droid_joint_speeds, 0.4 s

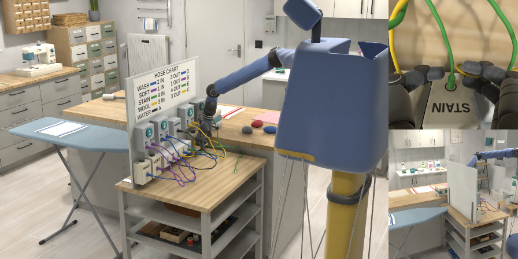R joints 85 48 -114 79 -50 -1 30, 882 -447 79, 19 6 -98, -4 100 6, 29, tips 0 -26 158, 15 24 160, -15 27 160. Torso joints 883. Base. Camera -577 1976 1134, 50 -80 -32, -85 -52 -2

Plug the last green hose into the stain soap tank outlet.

[0.01, 0.05, 0.01, 0.08, 0.00, -0.04, 0.01, 0.82, 0.000, 0.000, 0.000, 0.000, 0.000, 0.000, 0.000, -0.006, 0.001, 0.000, 0.000, 0.000, 0.000]
